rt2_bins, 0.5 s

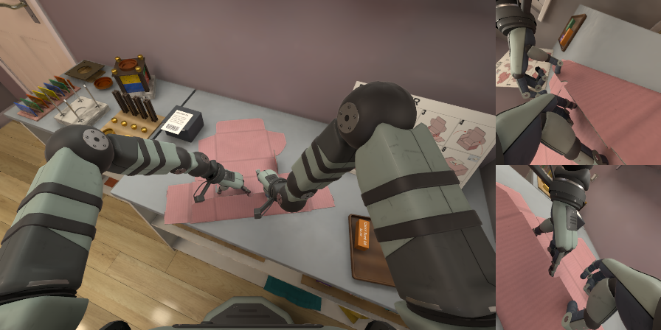R 498 -49 54, 17 6 -98, 92 35 18, 26, tips 10 14 89, 13 69 91, 5 37 62, -9 34 55. L 512 47 10, 12 2 -99, -4 100 1, 61, tips 13 11 102, 13 -90 103, 5 -36 62, -8 -34 55. Base. Head 0 54. Camera 123 1 710, 58 0 -81, 0 -100 0

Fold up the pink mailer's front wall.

0 134 129 124 128 128 128 156 131 125 129 128 128 128 128 128 128 128 128 128 128 128 128 128 128 128 109 128 128 128 128 128 128 128 128 128 128 128 128 128 128 128 128 128
